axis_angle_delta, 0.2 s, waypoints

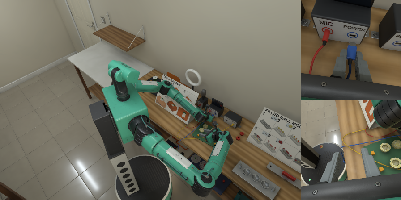R 488 -257 1041, -20 81 -56, 97 23 0, 39. L 723 -53 879, 73 24 -64, 31 -95 0, 16. Base. Camera -69 -954 2247, 21 69 -69, 91 -40 -12

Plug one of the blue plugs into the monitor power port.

right position: 0.0 0.0 0.0
left position: 0.4 0.2 -1.0; rotation: 0.06 -0.97 0.21 0.1; gripper: 0.0
base: 0.0 0.0 0.0
